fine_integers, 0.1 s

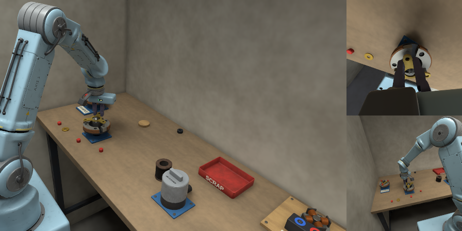R 454 233 93, 0 0 -100, 68 -73 0, 17. Camera -22 -714 633, 62 64 -46, 75 -66 9
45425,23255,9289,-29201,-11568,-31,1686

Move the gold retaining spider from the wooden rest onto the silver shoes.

45560,23213,8889,-29251,-11441,-31,0
